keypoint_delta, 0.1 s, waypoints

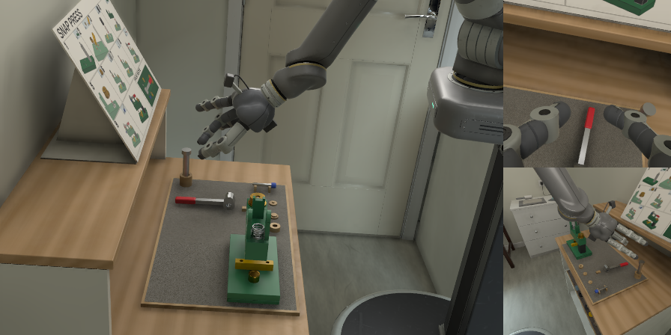R -56 607 1272, -74 68 -3, -11 -7 99, 36, tips 0 -31 176, 30 124 157, 0 29 179, -30 123 159. Camera 1546, 3 46 89, 100 -7 0

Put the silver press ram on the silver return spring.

R472512563508507494505507503t500501500i500499501m500500500r500503498
